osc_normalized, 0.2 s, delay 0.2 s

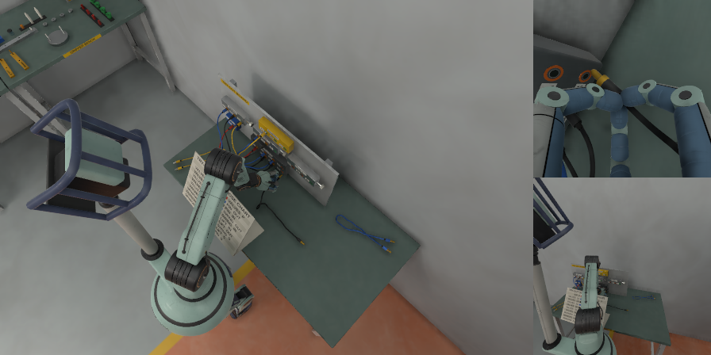R 537 135 824, 65 -16 -75, -76 -4 -65, 1, tips 0 -8 130, 9 2 134, -9 2 134. Base. Camera 66 -338 2278, 28 32 -90, 72 -69 -2

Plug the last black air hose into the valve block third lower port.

[0.003, 0.017, -0.008, 0.005, -0.012, 0.034, 1.00, 0.000, 0.000, 0.000, 0.000, 0.000, 0.000, 0.000, 0.000, 0.000, 0.000, 0.000, 0.000]
